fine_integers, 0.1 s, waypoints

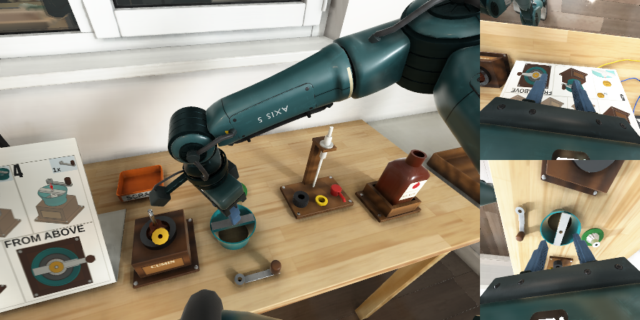R 398 -20 121, 13 -18 -98, 82 57 0, 50. L 282 386 209, 0 0 -100, 0 100 0, 48. Base. Head -8 41. Camera 113 -11 499, 75 -10 -66, -14 -99 0
39768,-2012,12080,13650,26031,-1508,4974,28247,38646,20903,-1,31392,32,4797,0,0,0,-1371,7150

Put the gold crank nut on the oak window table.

39230,-775,13757,10636,26391,-1699,4974,28280,38615,20947,-1,31418,-2,4797,-37,-22,4,-1371,7150
